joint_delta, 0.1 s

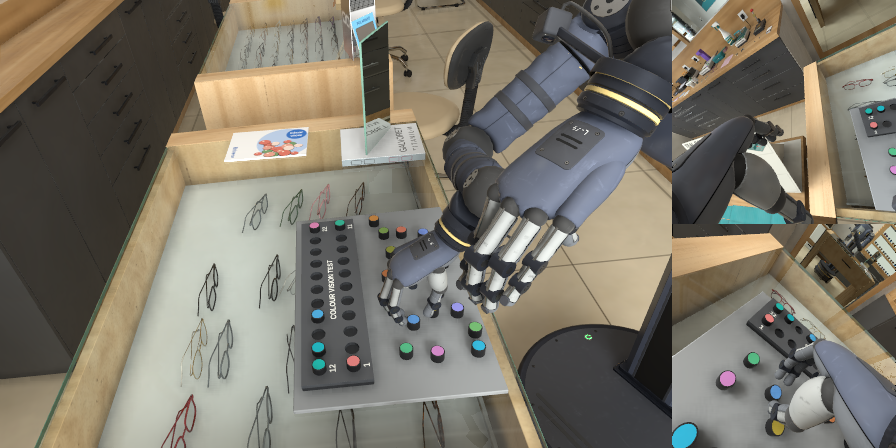R joints 45 18 -52 100 10 -100 67, 576 -91 841, 2 -1 -100, 95 -33 2, 27, tips 15 26 125, 24 68 125, 6 68 125, -10 40 66, -21 40 59. L joints 93 30 -65 94 62 -97 56, 600 112 1116, 0 0 -100, -100 0 0, 96, tips 15 12 123, 21 -106 124, 4 -106 125, -13 -107 122, -28 -104 102. Torso joints 648. Base. Camera 886 356 1435, -32 -73 -61, -88 46 -9

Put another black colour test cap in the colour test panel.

R490502496493493515503490t500506500i500496501m500495500r500500500l499500499 B500500500
